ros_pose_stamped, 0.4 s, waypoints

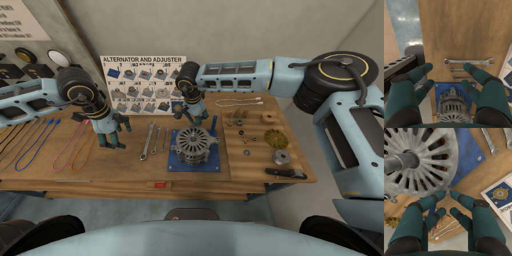R 493 -18 131, 12 -13 -98, 70 71 0, 8, tips 19 -12 131, 19 12 132, -19 11 131, -19 -11 131. L 379 260 164, 1 0 -100, 100 0 1, 55, tips 19 35 132, 19 -36 131, -19 -35 131, -19 35 131. Base. Head 0 54. Camera 126 2 577, 58 0 -81, 0 -100 0
right_pose: {position: {x: 0.4928, y: -0.0179, z: 0.1307}, orientation: {x: 0.380, y: 0.921, z: -0.035, w: 0.080}}
right_gripper: {position: 0.0084}
right_thumb: {thumb_x: 0.0189, thumb_y: -0.0123, thumb_z: 0.1310}
right_index: {index_x: 0.0186, index_y: 0.0123, index_z: 0.1317}
right_middle: {middle_x: -0.0186, middle_y: 0.0111, middle_z: 0.1312}
right_ring: {ring_x: -0.0186, ring_y: -0.0113, ring_z: 0.1309}
left_pose: {position: {x: 0.3789, y: 0.2599, z: 0.1637}, orientation: {x: 0.708, y: 0.706, z: 0.002, w: 0.002}}
left_gripper: {position: 0.0548}
left_thumb: {thumb_x: 0.0187, thumb_y: 0.0355, thumb_z: 0.1315}
left_index: {index_x: 0.0186, index_y: -0.0356, index_z: 0.1313}
left_middle: {middle_x: -0.0186, middle_y: -0.0352, middle_z: 0.1311}
left_ring: {ring_x: -0.0186, ring_y: 0.0346, ring_z: 0.1311}
base: {forward: 0.0000, left: 0.0000, turn_left: 0.000}
head: {pan: 0.001, tilt: 0.950}

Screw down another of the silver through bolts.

right_pose: {position: {x: 0.4923, y: -0.0185, z: 0.1302}, orientation: {x: 0.400, y: 0.912, z: -0.038, w: 0.079}}
right_gripper: {position: 0.0088}
right_thumb: {thumb_x: 0.0187, thumb_y: -0.0136, thumb_z: 0.1308}
right_index: {index_x: 0.0186, index_y: 0.0115, index_z: 0.1314}
right_middle: {middle_x: -0.0186, middle_y: 0.0050, middle_z: 0.1312}
right_ring: {ring_x: -0.0186, ring_y: -0.0036, ring_z: 0.1309}
left_pose: {position: {x: 0.3791, y: 0.2601, z: 0.1636}, orientation: {x: 0.708, y: 0.706, z: 0.002, w: 0.002}}
left_gripper: {position: 0.0546}
left_thumb: {thumb_x: 0.0187, thumb_y: 0.0361, thumb_z: 0.1314}
left_index: {index_x: 0.0186, index_y: -0.0355, index_z: 0.1314}
left_middle: {middle_x: -0.0186, middle_y: -0.0351, middle_z: 0.1313}
left_ring: {ring_x: -0.0186, ring_y: 0.0343, ring_z: 0.1312}
base: {forward: -0.0001, left: 0.0001, turn_left: 0.000}
head: {pan: 0.000, tilt: 0.950}
